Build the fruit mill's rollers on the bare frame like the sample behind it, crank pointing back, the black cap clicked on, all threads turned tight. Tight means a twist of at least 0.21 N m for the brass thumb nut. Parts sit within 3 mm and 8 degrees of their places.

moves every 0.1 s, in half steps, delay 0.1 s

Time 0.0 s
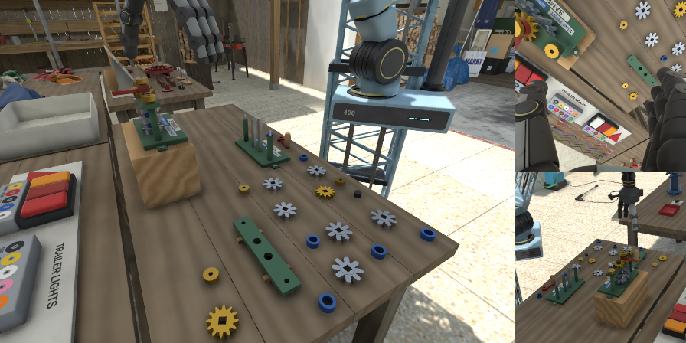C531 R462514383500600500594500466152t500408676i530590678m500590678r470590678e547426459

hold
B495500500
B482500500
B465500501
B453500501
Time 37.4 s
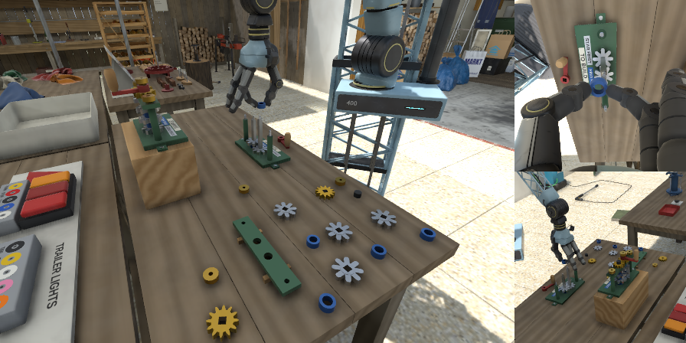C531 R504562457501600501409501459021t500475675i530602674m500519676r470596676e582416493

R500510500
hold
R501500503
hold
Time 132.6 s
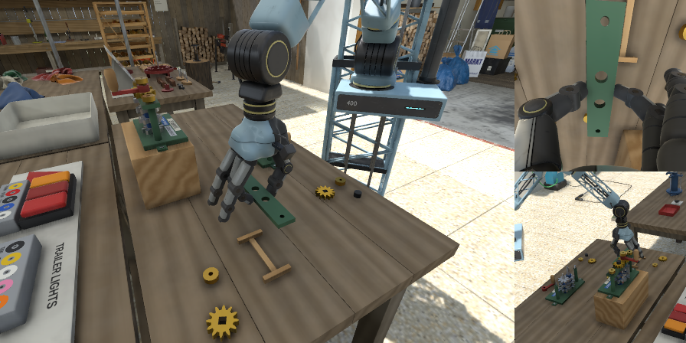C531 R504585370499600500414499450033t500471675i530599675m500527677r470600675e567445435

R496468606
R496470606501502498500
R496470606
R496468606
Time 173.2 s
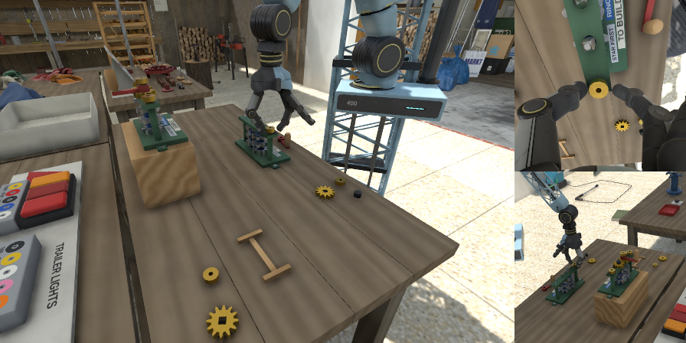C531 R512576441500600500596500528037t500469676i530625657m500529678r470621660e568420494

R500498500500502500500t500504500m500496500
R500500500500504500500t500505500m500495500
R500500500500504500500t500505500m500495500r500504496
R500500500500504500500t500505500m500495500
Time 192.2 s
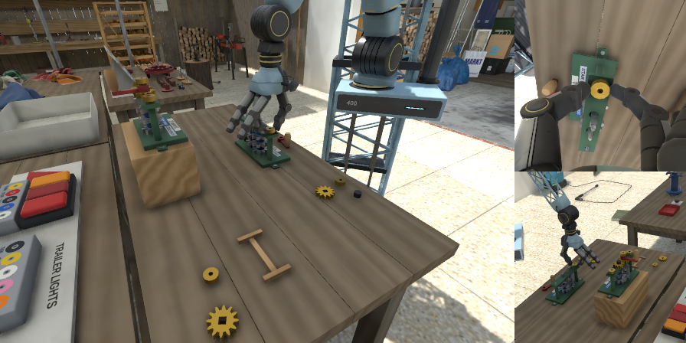C531 R512576441500600500420500440026t500474675i530625657m500523678r470624657e576419481

R502500501500514500500t500508498i500498502m500485495r500498502
R500500500500530500500t500518493i500494505m500468486r500493506
R500500500500560500500t500527487i500493506m500454475
R500498500500570500500i500492506m500456476r500492506
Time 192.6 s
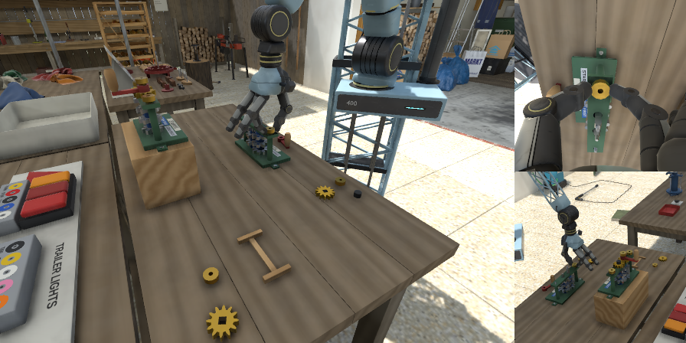C531 R512576441500600500411500454021t500477675i530621660m500521678r470620661e577419480

R502498501500544500500t500528487i500492506m500456476r500492506
Ri500492506r500492506
Ri500492505r500492505
Ri500492505r500492505
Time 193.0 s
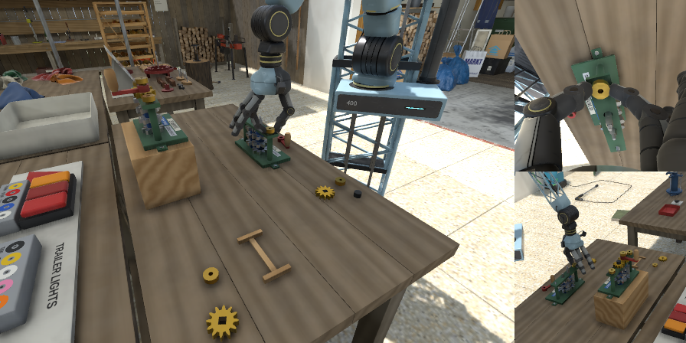C531 R512576441500600500403500478021t500477675i530612667m500522678r470611668e578419478

R500498500500516500500i500492505r500492505
R500498500500552500500i500492505r500492505
R500498500500574500500i500492504r500493503
R500498500500554500500
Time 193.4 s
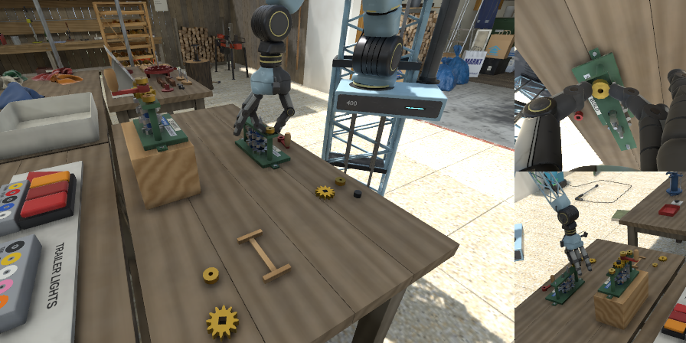C531 R512576441500600500400500499022t500477675i530602673m500522678r470601674e578420478

Ri500495502r500497501
Ri500496502r500497501
hold
R501500503501512498500
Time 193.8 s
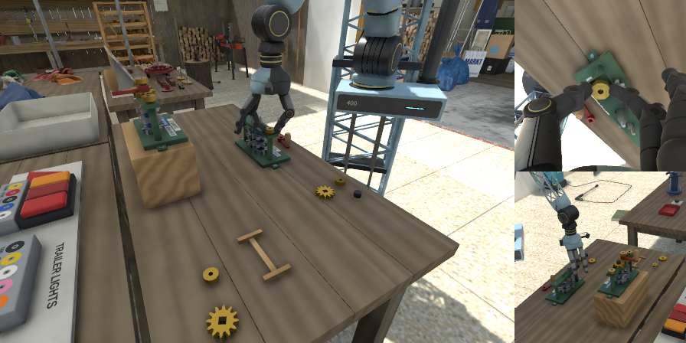C531 R512576441499600500401499514022t500477675i530595676m500522678r470596675e579420477

R500500504501544498500
R500498504500572500500
R503500508500560500500
R507500510501528498500
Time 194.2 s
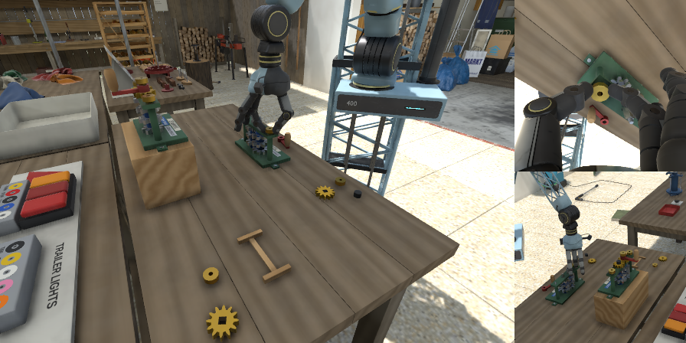C531 R511576440499600500410499544020t500477675i530594677m500521678r470595676e580420475

hold
R506500507
Rt500522490m500463482
R506500507501498498500t500509497m500485495
R506500507501496498500t500499500m500500501
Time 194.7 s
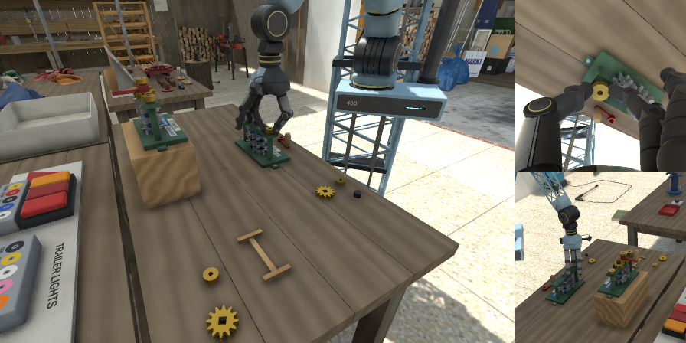C531 R511576440500600500413500550021t500477675i530594677m500521678r470595676e580420474

R506500507501490498500m500501500
R504500506500480500500
R501500503500452500500t500499500m500500499
R500500500500424500500t500498500m500501499
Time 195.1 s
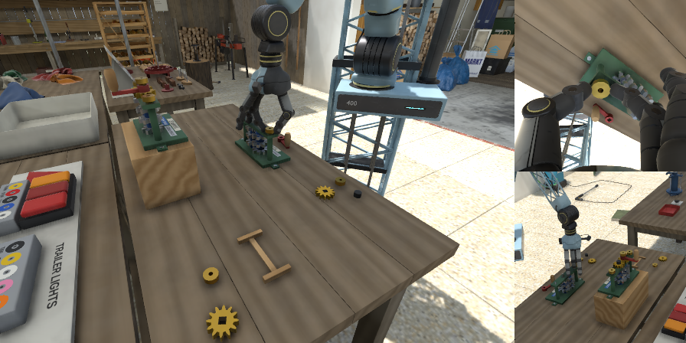C531 R512576441500600500410500544026t500475675i530594677m500524679r470595676e580420475

R500500500500410500500t500494500i500509496m500505499r500508496
R500500500500406500500t500493500i500517491m500505499r500519490
R500500500500406500500t500495500i500521487m500504500r500520488
R498500499500406500500t500498500i500519487m500501500r500518488
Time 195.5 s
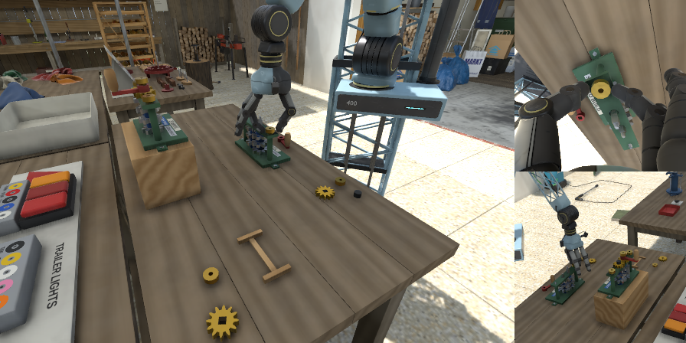C531 R512576441500600500401500486035t500470676i530603673m500528678r470604672e578419478

R498500499500420500500i500514490r500512491
R500500500500454500500t500501500i500508493r500508494
Rr500504496
Ri500504496
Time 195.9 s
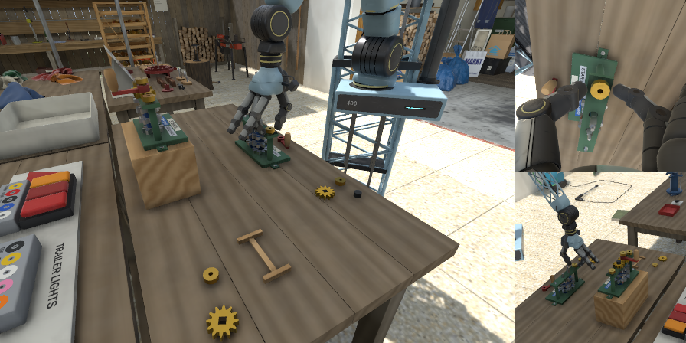C531 R512576441500600500422500437038t500468676i530622660m500529678r470623659e577419481

Ri500503497r500502498
Rt500502500i500505495m500498500r500504497
R500500500500504500500t500505500m500496500
Rm500496500
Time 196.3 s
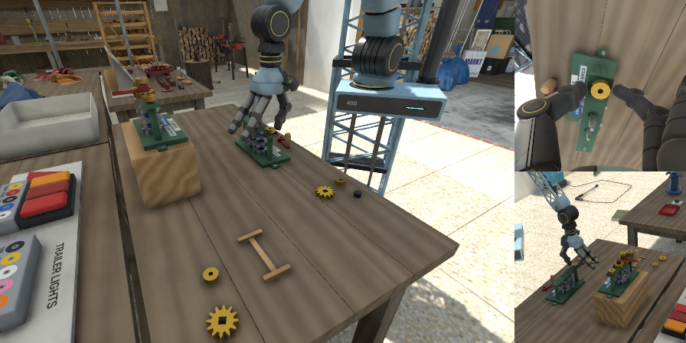C531 R512576441500600500423500437036t500469676i530619662m500529678r470622660e577419481

R500500500500506500500t500504500m500496500
R500498500500506500500t500504500m500496500
R500498500500506500500t500505500m500496500
R500500500500506500500t500507497i500504496m500488496r500498502
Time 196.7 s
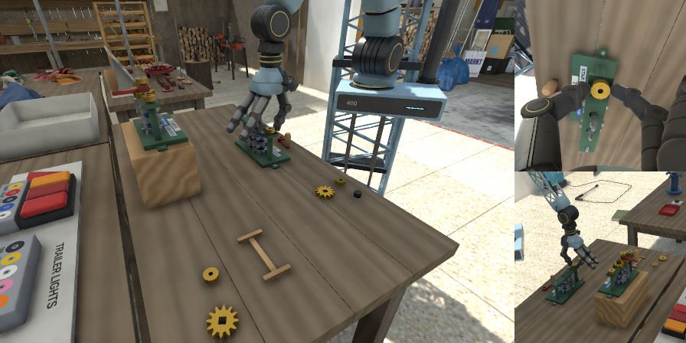C531 R512576441500600500420500440028t500474676i530619662m500525678r470625657e577419480

R500500500500512500500t500518493i500501499m500472488r500494505
R500500500500528500500t500528487i500497502m500458478r500493506
R500498500500556500500t500528487i500495504m500458478r500492506
R500498500500570500500t500529487i500495504m500458478r500492506
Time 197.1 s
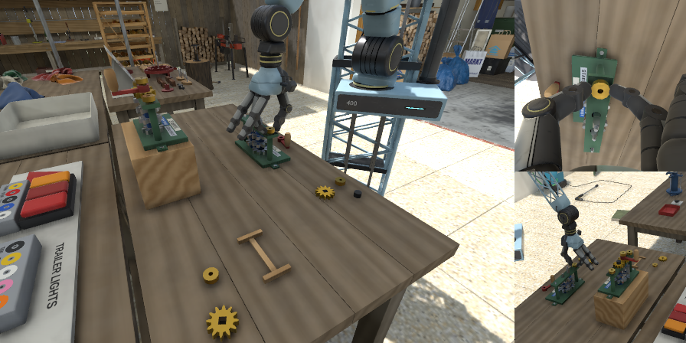C531 R512576441500600500414500448023t500476675i530616664m500522677r470620661e577419480

R501498498500548500500i500497502r500492506
Ri500498502r500492505
Ri500498501r500492505
Ri500498501r500492505
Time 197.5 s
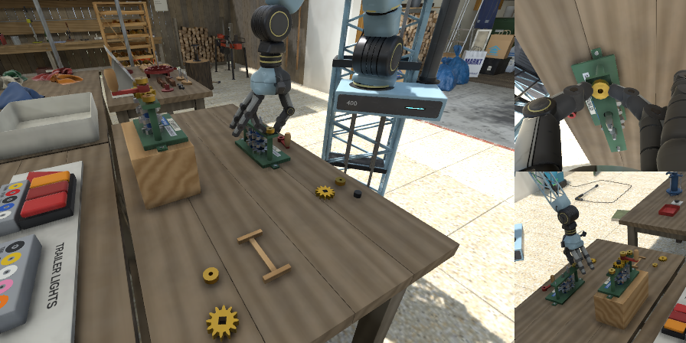C531 R512576441500600500402500479021t500477675i530610669m500521677r470610668e578420478

Rr500492505
hold
hold
R500496500
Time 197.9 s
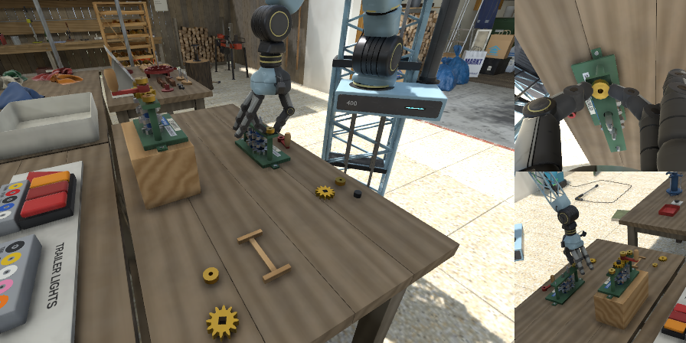C531 R512576441500600500402500478021t500477675i530603673m500521677r470601674e578420478

hold
hold
R500498500500540500500
R500498500500574500500
R501496498500564500500
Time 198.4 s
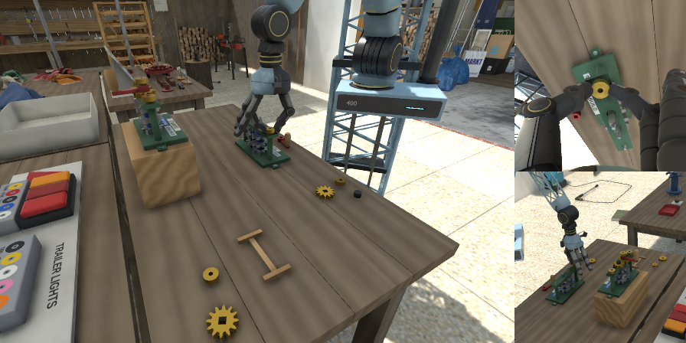C531 R512576441500600500400500495021t500477675i530603674m500521677r470600675e578420478

R500498500
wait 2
Rt500517493i500503498m500473488
R499500502t500503499i500501500m500495499
Rt500499500m500500501
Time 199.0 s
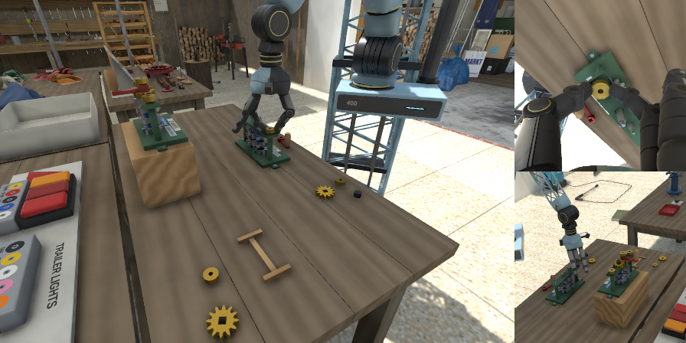C531 R512576441500600500401500514022t500476675i530603674m500522677r470600675e580420476

R501496503m500501500
R502476501i500500501
R509456495500500500500t500500499i500501500m500500499
R535452476500492500500t500496500m500503500r500503498
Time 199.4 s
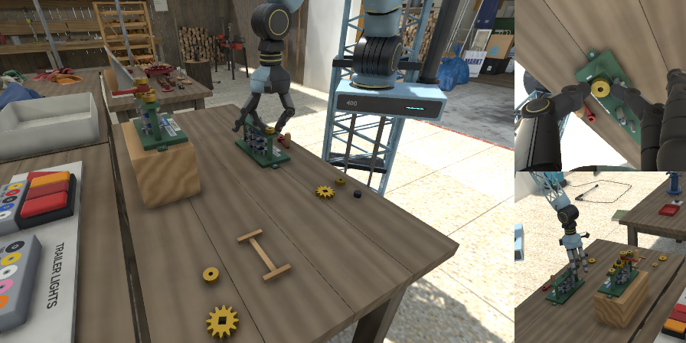C531 R512574441500600500401500515027t500474675i530602674m500525678r470600675e581419478

R565466457501484498500t500492500i500512492m500508500r500514491
R585490444501478498500i500516489r500519488
R592508438500476500500t500495501i500515489r500516489
R594520437500476500500i500510492r500511491
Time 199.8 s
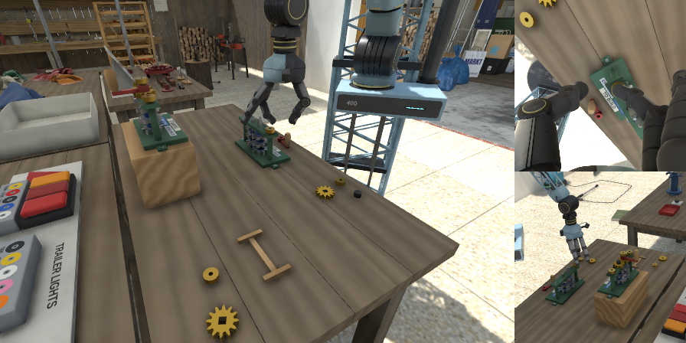C531 R523567434500600500400500505038t500469675i530612667m500530678r470612667e589416482

R595522435500474500500i500507494r500507494
R594522437499476497500t500499500
R592526438499476497500r500503497
R585540442498478499500i500502498
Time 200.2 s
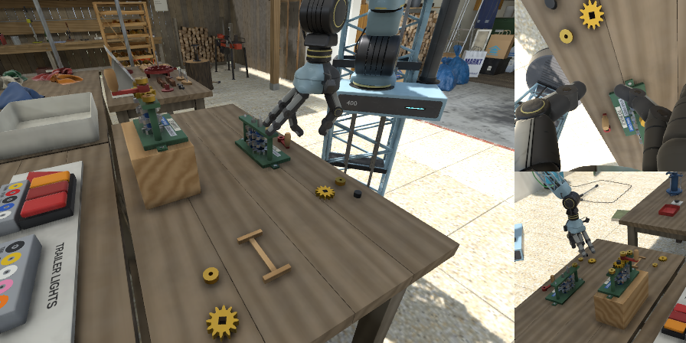C531 R543572421499600501401499487042t500466676i530623659m500532678r470623658e593416479

R579558446500480500500
R562576460498484499500
R543588473499488497500i500502498
R522580486i500503497
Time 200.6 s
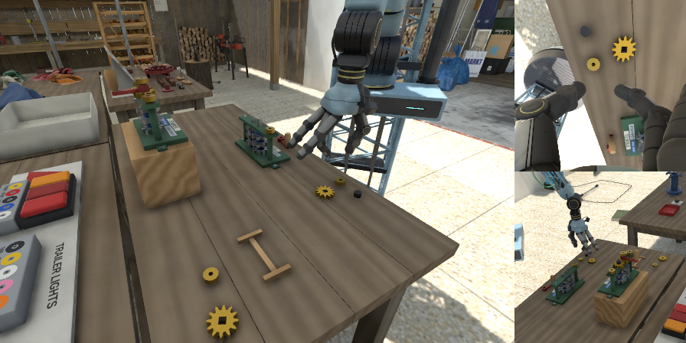C531 R559583410499600501404499473042t500466676i530622659m500532678r470624657e594420468

R508560493498498499500
R501530498
R501510503
hold
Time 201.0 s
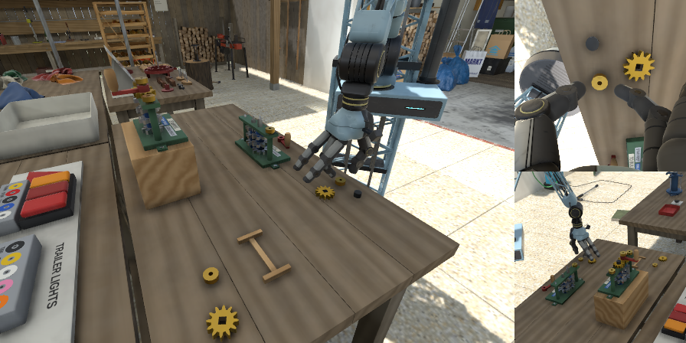C531 R562596408500600500405500470042t500466676i530622659m500532678r470624657e590425456

hold
R500512504
R499524506
R500530504
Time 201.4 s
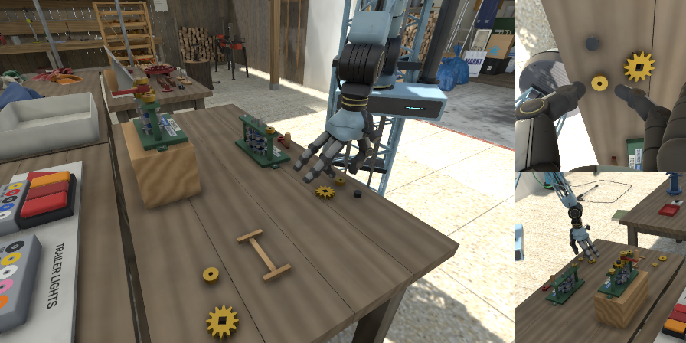C531 R562596408500600500404500470042t500466676i530622659m500532678r470624657e589425456

R501526503
R501524503
R499520502
R498512499
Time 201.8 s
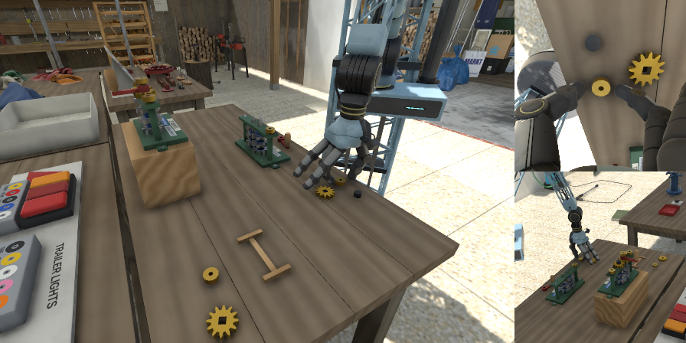C531 R562602409500600500404500470042t500466676i530622659m500532678r470624657e587428451

R500504500
hold
R500502500
Rt500501500i500503498m500499500
Rt500505500m500496500
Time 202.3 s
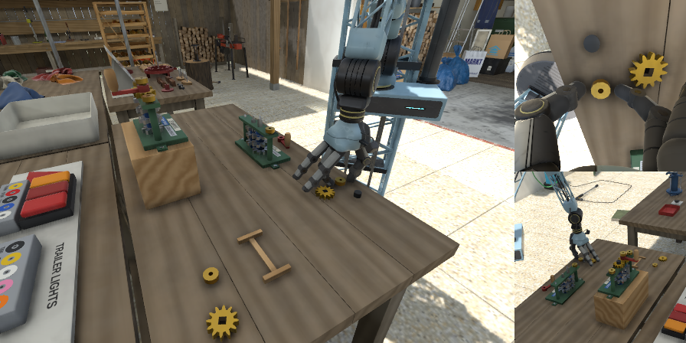C531 R562604409500600500404500470042t500466676i530622659m500532678r470624657e586429450

hold
Rm500496500
Rt500505500m500496500
Rm500496500
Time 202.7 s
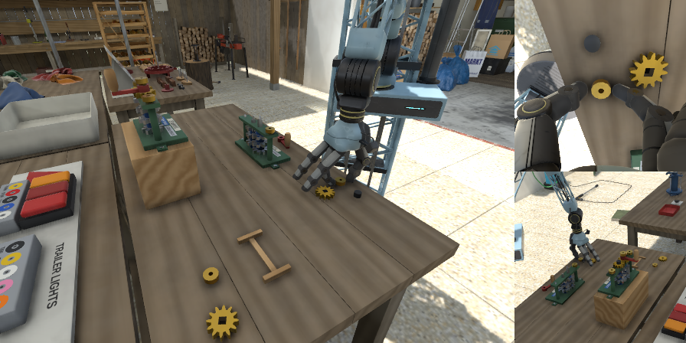C531 R562604409500600500404500470035t500469676i530624657m500528678r470624657e586429450

Rt500505500m500496500
Rt500505500m500496500
Rt500505500m500496500
Rt500505500m500496500
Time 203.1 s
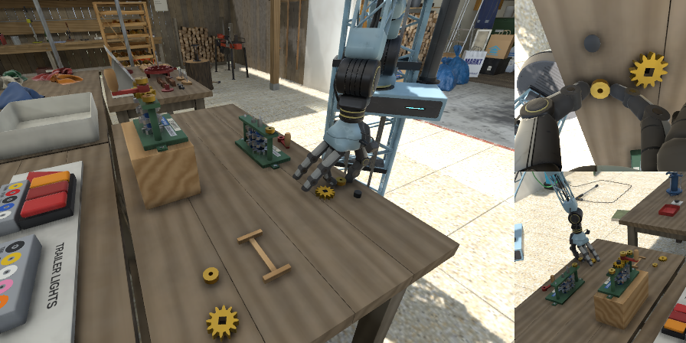C531 R562603409501600500404500470027t500473676i530625657m500523678r470624657e586429450

Rt500505500m500499500
Rt500503499i500499501m500496499r500499501
Rt500508497i500494505m500488496r500496503
Rt500513495i500493506m500480492r500493505
R500500500t500513495i500492506r500492506
R500480500t500514495i500492506m500480492r500492506
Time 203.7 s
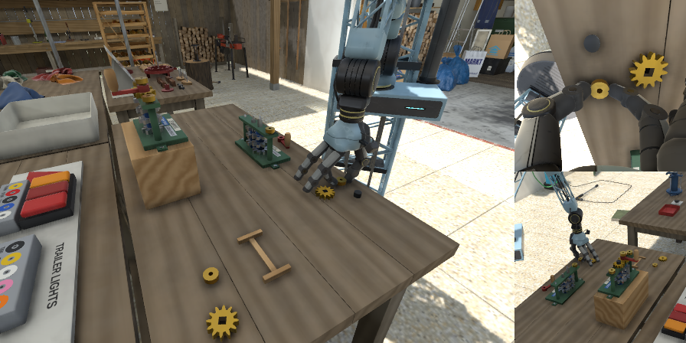C531 R562604409501600500404500470022t500475675i530619662m500521677r470619661e586429450

R497454503499498502500i500492506r500493505
R484428515500492500500t500513496i500492505r500492505
R469420530500486500500i500492505r500493505
R449428549500478500500i500492505r500494504
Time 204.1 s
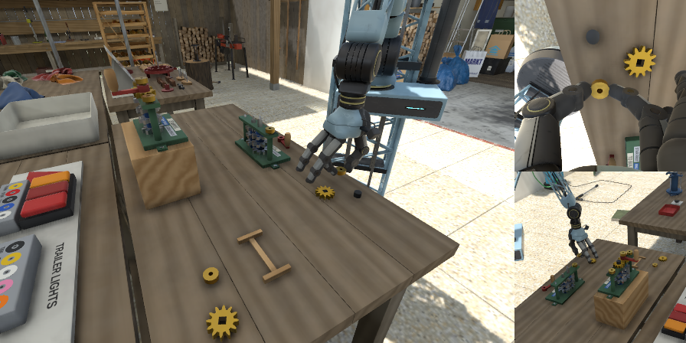C531 R560593411500600500406500467022t500476675i530609669m500521677r470610667e589424458

R435444565502470501500i500492505r500494504
R426458572502466501500i500492504r500493504
R426462572503466499500i500493504r500493504
R427462575501466498500i500494503r500494504
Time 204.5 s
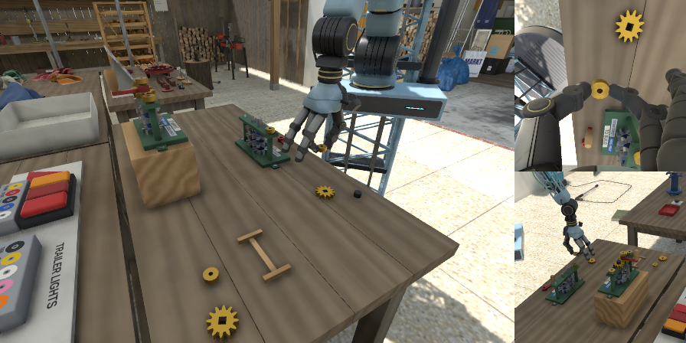C531 R547582424500600499415500448022t500476675i530599674m500521677r470602672e589418474

R425460574500466500500r500494503
R425460574502466501500
R426462572502464501500
R426462572502464501500
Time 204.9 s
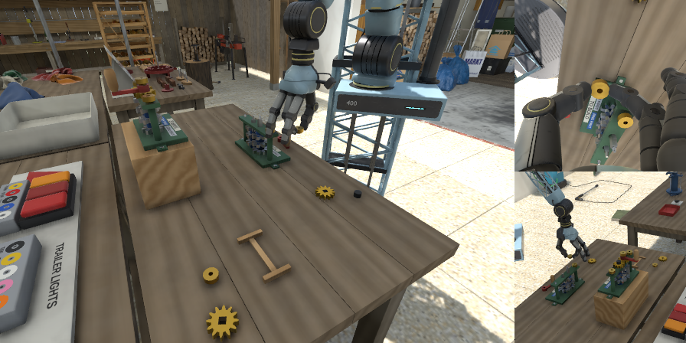C531 R531574439500600500430500428022t500476675i530595676m500521677r470596676e588416486

R426462572501466503500
R428460573502466501500
R426460572502466501500
R423462573502466501500
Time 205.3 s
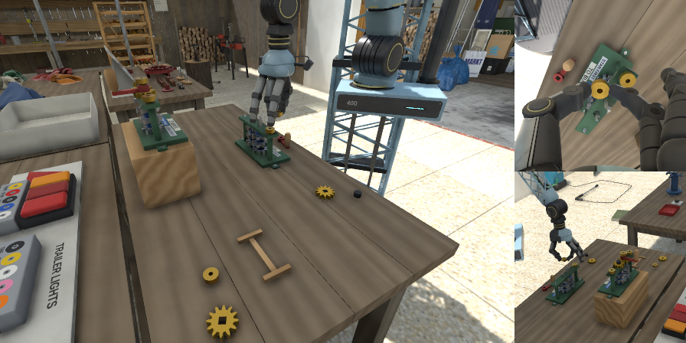C531 R516566454500600499450500413022t500476675i530595676m500521677r470595676e588414493

R425462574502466501500
R427462575502466501500
R426466572500466500500
R430492567500468500500
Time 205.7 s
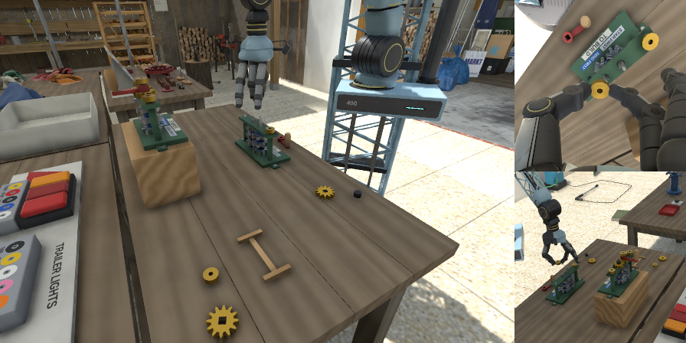C531 R500558469500600500473500404022t500476675i530595676m500521677r470595676e585414497

R439522558502472501500
R462542536502482501500
R484544515501492503500
R498528504
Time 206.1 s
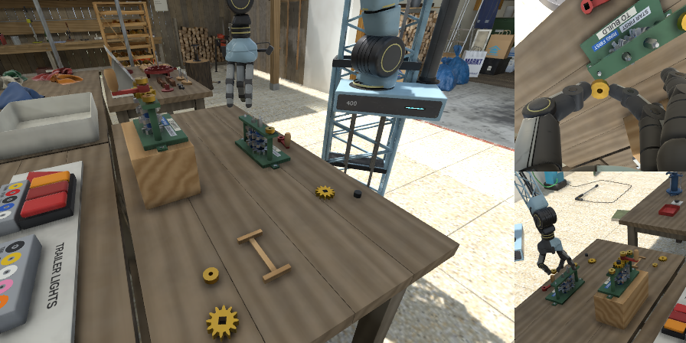C531 R490562479501600500490500401022t500476675i530595676m500521677r470595676e576417496

hold
hold
hold
R501500498
